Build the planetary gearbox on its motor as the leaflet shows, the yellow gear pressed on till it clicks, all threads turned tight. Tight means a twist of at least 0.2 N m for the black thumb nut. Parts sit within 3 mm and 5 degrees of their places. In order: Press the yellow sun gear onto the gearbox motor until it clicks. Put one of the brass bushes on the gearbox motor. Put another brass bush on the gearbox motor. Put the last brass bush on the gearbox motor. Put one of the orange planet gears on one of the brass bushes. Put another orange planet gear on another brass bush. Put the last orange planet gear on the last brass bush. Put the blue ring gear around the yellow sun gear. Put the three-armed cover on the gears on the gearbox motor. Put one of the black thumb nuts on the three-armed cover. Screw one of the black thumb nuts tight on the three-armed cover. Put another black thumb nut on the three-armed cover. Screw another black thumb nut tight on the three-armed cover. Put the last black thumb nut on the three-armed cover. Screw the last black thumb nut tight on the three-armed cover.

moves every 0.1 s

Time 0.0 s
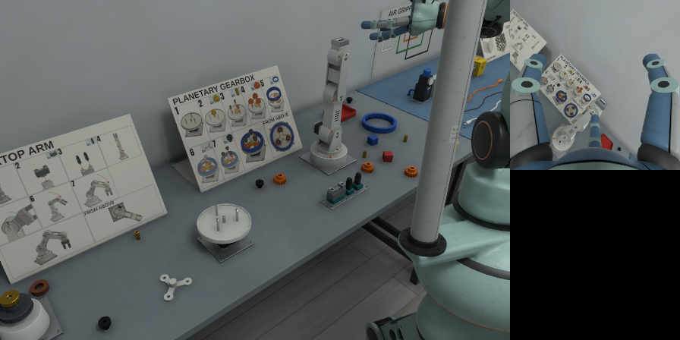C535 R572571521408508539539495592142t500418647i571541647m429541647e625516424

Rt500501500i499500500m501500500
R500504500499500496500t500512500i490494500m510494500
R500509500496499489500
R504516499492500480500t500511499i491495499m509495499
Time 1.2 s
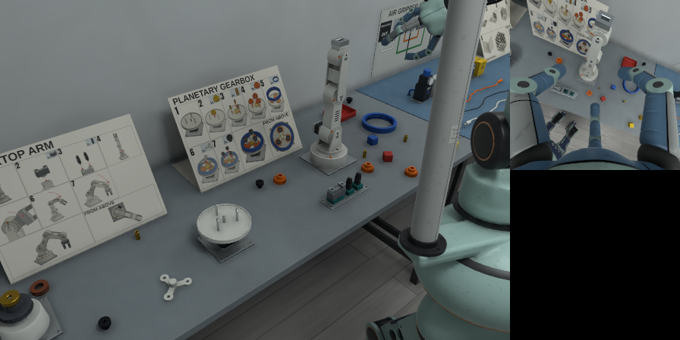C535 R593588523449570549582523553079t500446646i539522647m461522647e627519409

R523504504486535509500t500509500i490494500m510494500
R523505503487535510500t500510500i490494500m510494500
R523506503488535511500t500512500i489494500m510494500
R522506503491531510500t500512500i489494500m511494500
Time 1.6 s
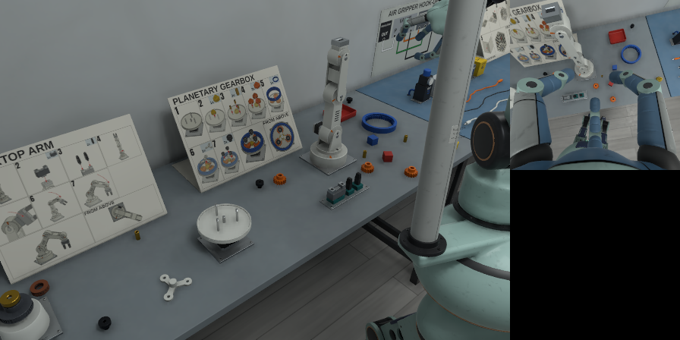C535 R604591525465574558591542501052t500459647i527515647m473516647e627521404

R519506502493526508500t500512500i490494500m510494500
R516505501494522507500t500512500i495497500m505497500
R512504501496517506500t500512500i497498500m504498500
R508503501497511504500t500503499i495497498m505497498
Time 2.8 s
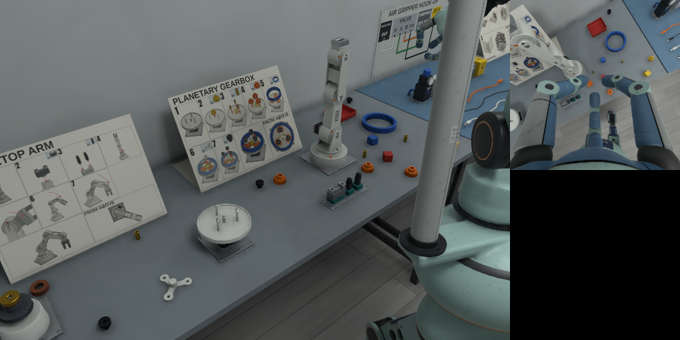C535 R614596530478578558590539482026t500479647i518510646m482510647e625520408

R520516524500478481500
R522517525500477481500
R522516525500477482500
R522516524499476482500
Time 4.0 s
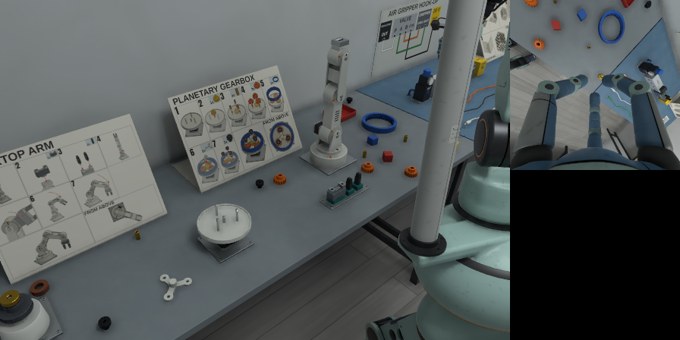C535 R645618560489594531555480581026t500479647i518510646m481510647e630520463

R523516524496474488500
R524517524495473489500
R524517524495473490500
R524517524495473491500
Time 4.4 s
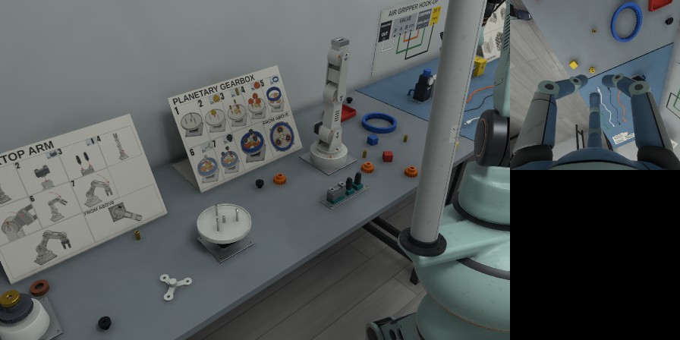C535 R655625570493598520514481597026t500479647i518510646m481510647e635527479

R524518525495472491500
R524518525495472492500
R524518525494472493500
R524518524493473494500
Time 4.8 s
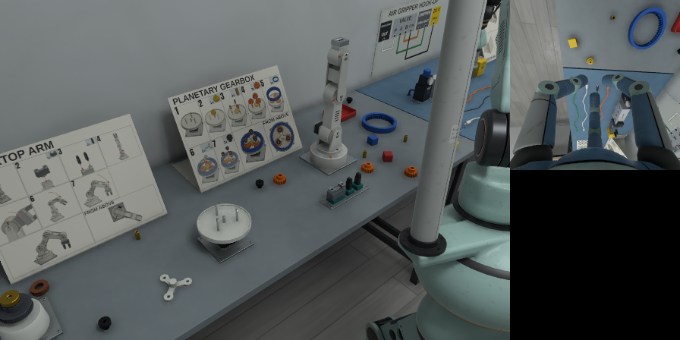C535 R666633581497600508470491595026t500479647i518510646m481510647e641539496

R522518522494474495500
R519516519495477497500
R516515516496485498500
R514516514498493499500
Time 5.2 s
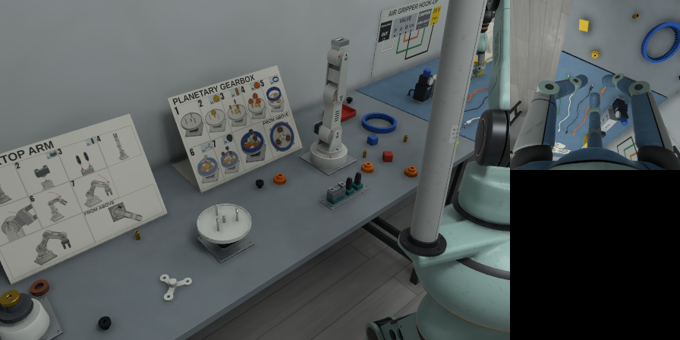C535 R674641589500600500444500583026t500479647i518510646m481510647e647553508

R509516510
R503514505
R500510501501500499500
R500506500
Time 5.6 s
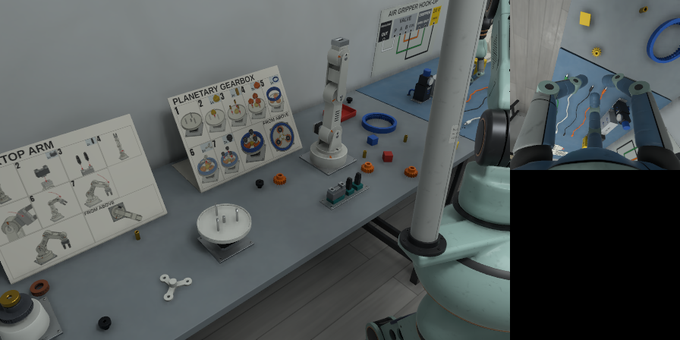C535 R676646590500600500443500582026t500479647i518510646m481510647e648558511

R500504500
R500503500
hold
hold
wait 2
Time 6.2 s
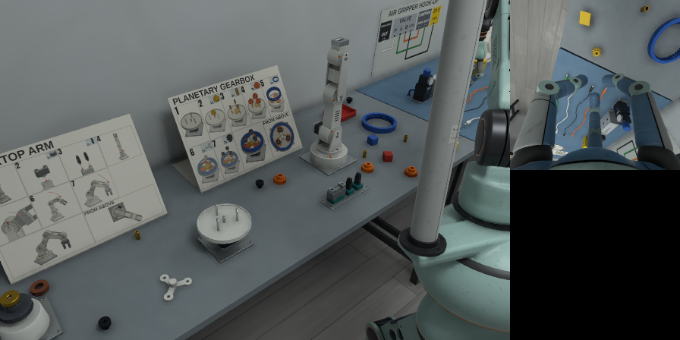C535 R676647590501600500444500583026t500479647i518510646m481510647e648558511

hold
R500501500
R500506499e500506500
R500513498499500500500e500515499
R500519498e500525498
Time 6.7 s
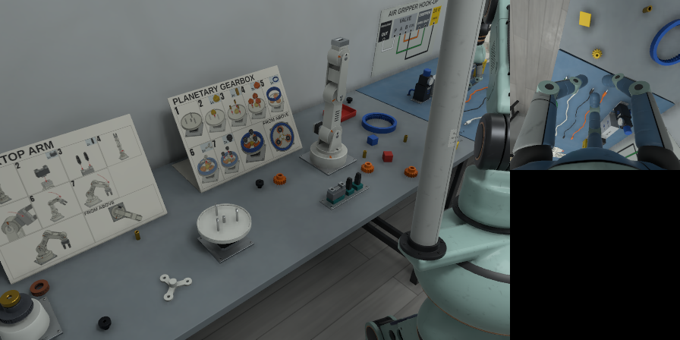C535 R676651590501600499444501583026t500479647i518510646m481510647e648561511

R501521499e500528498
R500525500e500529499
R500523501e500527499
R500521501e500525499
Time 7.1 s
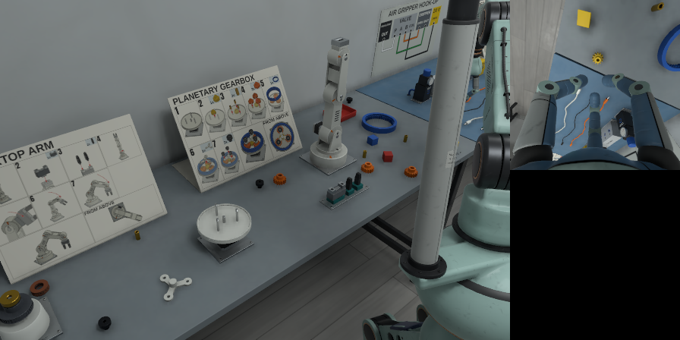C535 R676662590501600499444501583026t500479647i518510646m481510647e648574511

R500519501e500523499
R499520501e500523499
R499518501e500521499
R500519501e500520499
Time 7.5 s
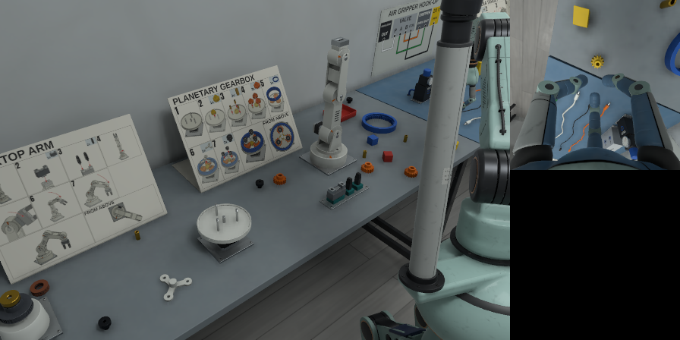C535 R676670590501600499444501583026t500479647i518510646m481510647e648584510

R500517501e500518499
R500517500e500518499
R500518500e500519499
R500521500e500520500
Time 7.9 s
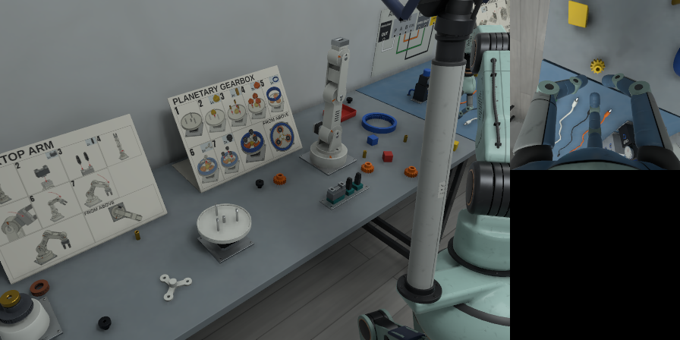C535 R676678590501600499444501583026t500479647i518510646m481510647e648592510

R500519501e500518500
R500514501e499515499
R500506500501500500500e499510498
Re500503498
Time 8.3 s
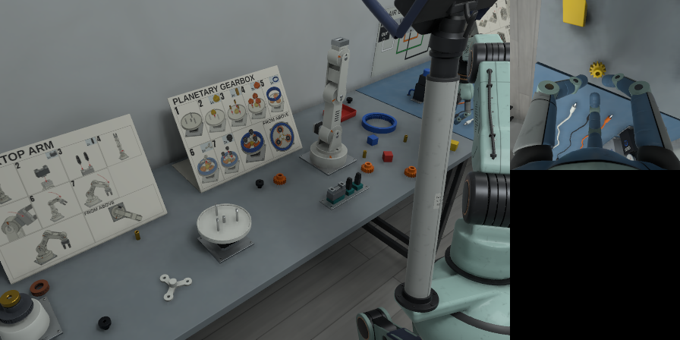C535 R676683590501600500444500583026t500479647i518510646m481510647e648598510

hold
hold
hold
R497515500
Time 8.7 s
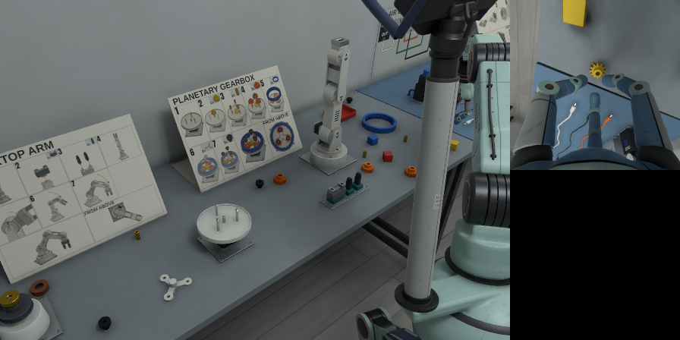C535 R676683591501600501444500583026t500479647i518510646m481510647e648598510

R495527500499499501500
R497525501
R499516501
R500508500
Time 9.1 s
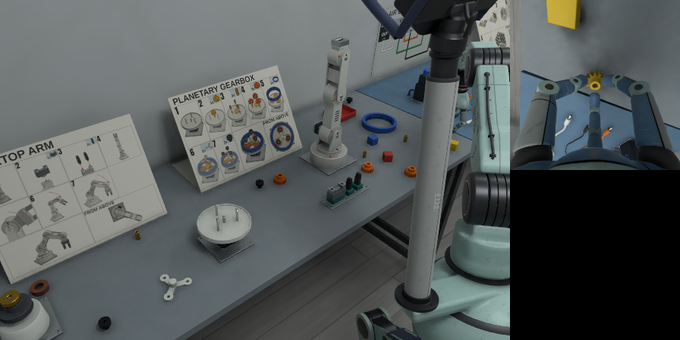C535 R674693591500600499443500582026t500479647i518510646m481510647e648602512

R500504500
hold
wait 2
Rt500505500i496498500m505498500
hold
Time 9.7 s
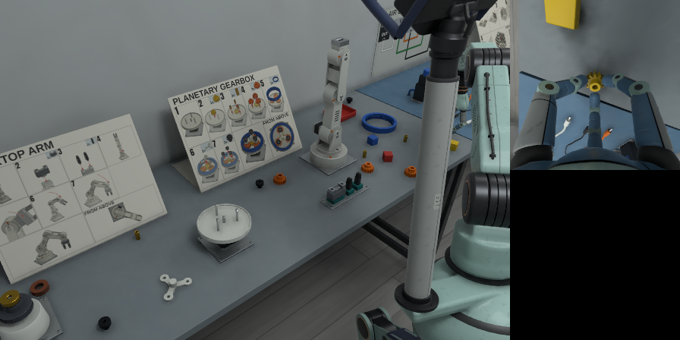C535 R674693591500600499443500582025t500480647i518510646m482510647e648603512

Rt500505500m505498500
Rt500505500i496498500m505497500
Rt500505500i496498500m503498500
Rt500501499i499499499m502498498
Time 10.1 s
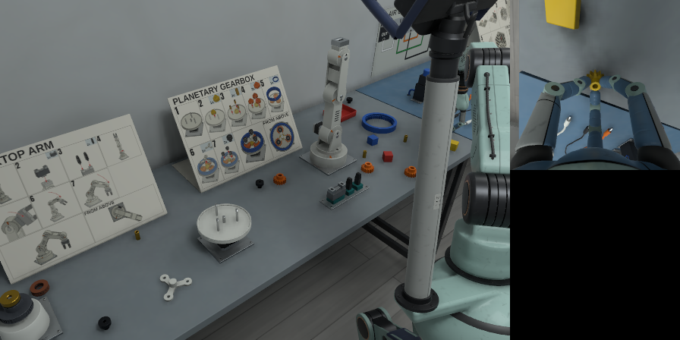C535 R674693591500600500443500582016t500485648i514508647m486508648e648602512

Rt500506497i493496496m508495495
Rt500506496m509494494
Rt500508497i492495496m509495496
Rt500508496i491494495
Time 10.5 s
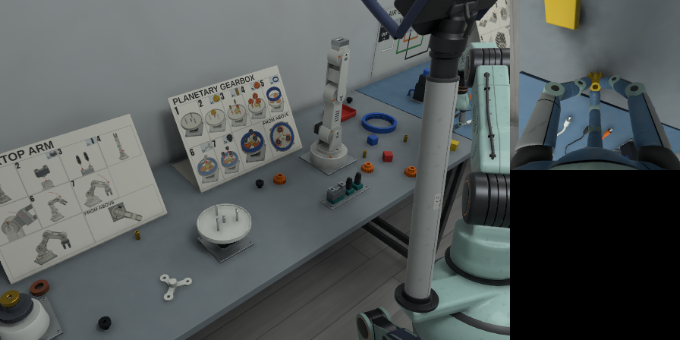C535 R674693591500600499443500582013t500486646i513508646m489506645e648603512

Ri490493495m509495496
Rt500509496i489493494m510495495
hold
R500493499
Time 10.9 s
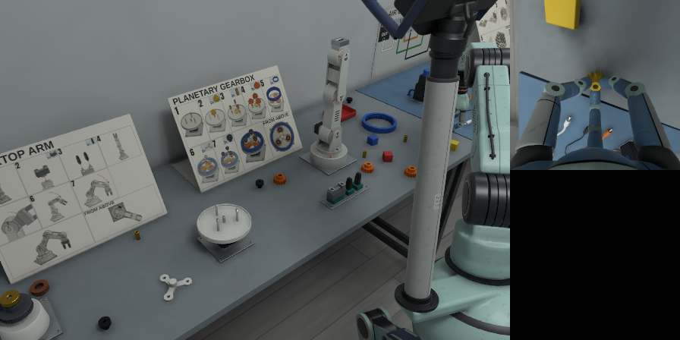C535 R674693591500600499443500582012t500486646i513508646m489506646e648603512

R500482499
R499466499
R497451498
R490443493
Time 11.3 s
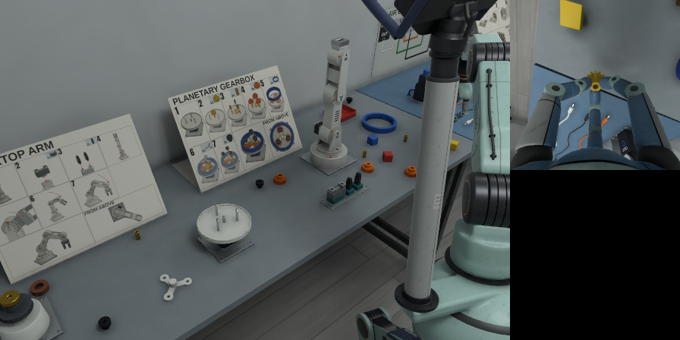C535 R674679590500600500443500582012t500486646i513508646m489506646e647597509

R480445485t500510495i488491493m511494494
R469455477t500511495i486490492m513493493
R460467470t500512494i485489491m514492492
R454480466
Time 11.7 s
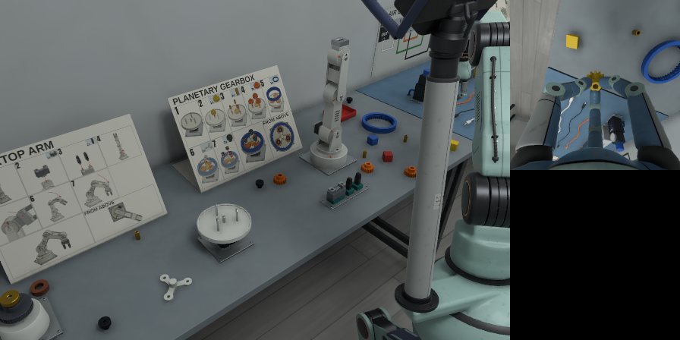C535 R662659581500600500443500582011t500486646i513508646m490506646e639580498

R451490463499499500500
R450497462
R451499462
R451500462
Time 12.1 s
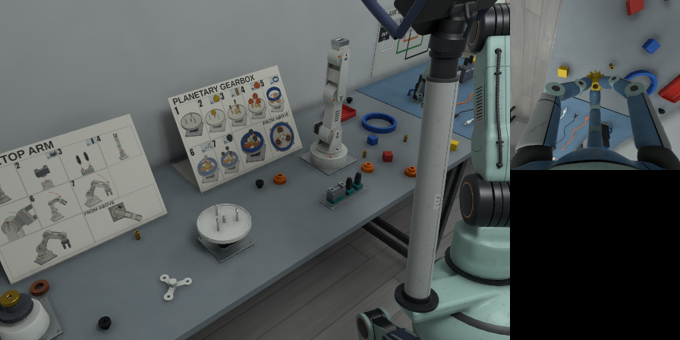C535 R640657565501600500442500582011t500486646i513508646m490506645e629567482

R451500461
R451500462
R450500463499499501500
R450500463
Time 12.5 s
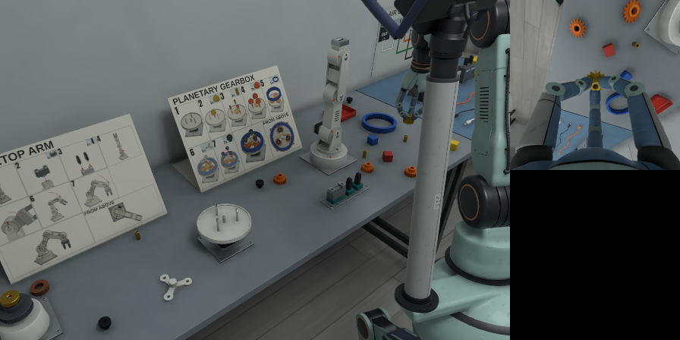C535 R618656548501600500442500581011t500486646i513508646m490506645e623559467

R449500463
R449500464
R449501464
R448500464
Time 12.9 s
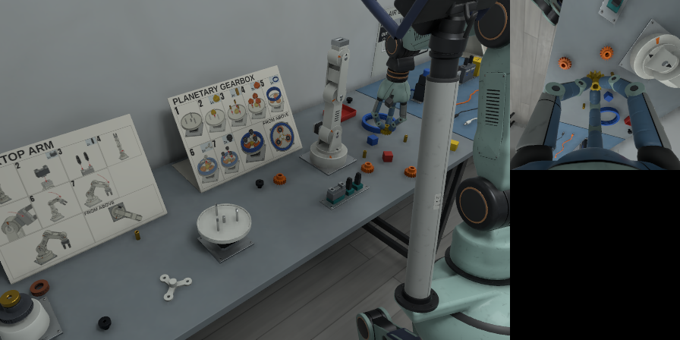C535 R596656532501600500441500581011t500486646i514508646m490506645e622556457

R448500465
R448500465499499502500
R448500465
R448500465
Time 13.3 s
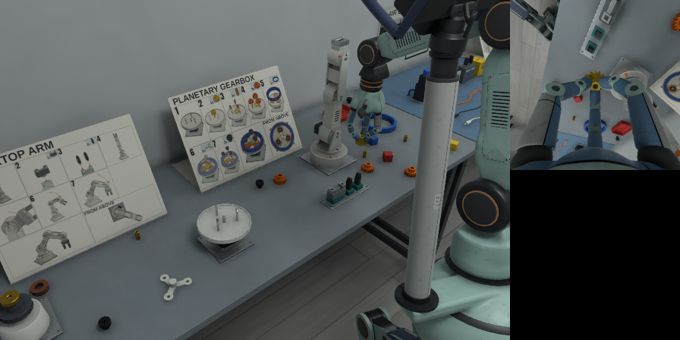C535 R574656517500600500441500581011t500486646i514508646m490506645e621555454

R447500465
R447500466
R447500466t501512493i484489490
R447500465t501512493
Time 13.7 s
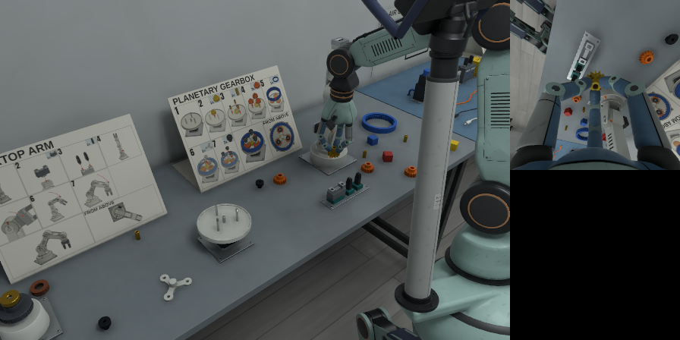C535 R551656501500600500441500580011t500486646i514508646m490506645e616556455

R447500465499499501500t501512494
R447500465
R446500465
R447500465
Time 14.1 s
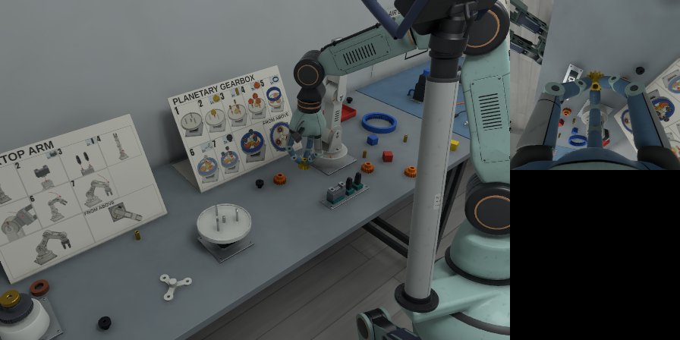C535 R528656486500600500440500580011t500486646i514507646m490506645e604559457

R447500464t501513494m512493493
R446500464t501513494
R446500464t501513494
R446501464499499501500t501512494
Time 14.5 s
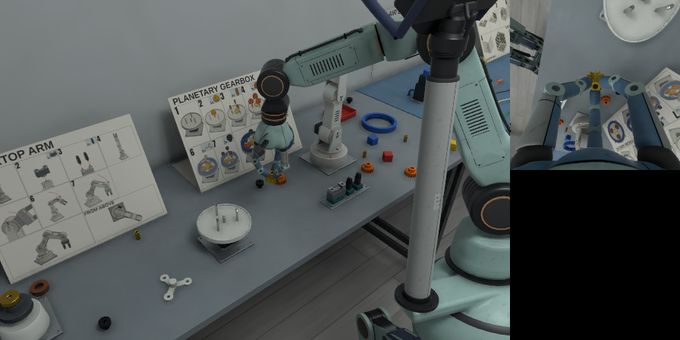C535 R506656471500600500440500580011t500486646i514507646m490506645e588565455

R446503464t501512493
R451505467t501513493
R457508470t501513493
R468512478t501512494
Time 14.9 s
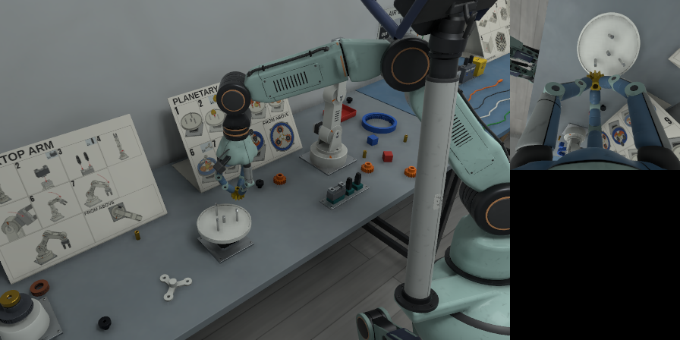C535 R485658456500600500439500580011t500486646i514507646m490506645e570575450

R477516484t501512494
R487516491t502512494m511494493
R495515497t501509496i489492494m506496497
R499511500t501509496
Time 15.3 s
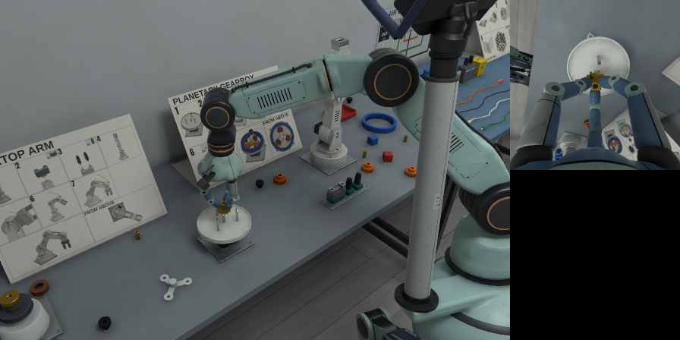C535 R479664451500600500439500580011t500486646i514507646m490506646e564581448

R500507501t501509496i488491493
R500504500t501509496m507496496
R500503500
hold
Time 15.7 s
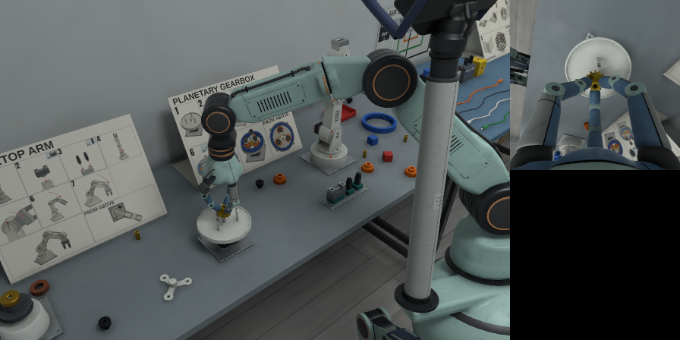C535 R478667451500600500439500580012t500486646i514507646m490506646e563581448

hold
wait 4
R500501501
R500503502500501500500
R500504503500502500500
